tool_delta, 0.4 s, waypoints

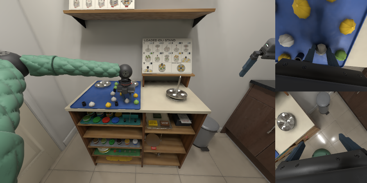R 469 117 323, 16 94 30, 88 0 -48, 110. L -76 375 537, 0 100 0, 99 0 -14, 35. Base. Camera 397, 0 49 87, 100 0 0

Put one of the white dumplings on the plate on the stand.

R500500500500500500500 L501503473500500501496 B500500500
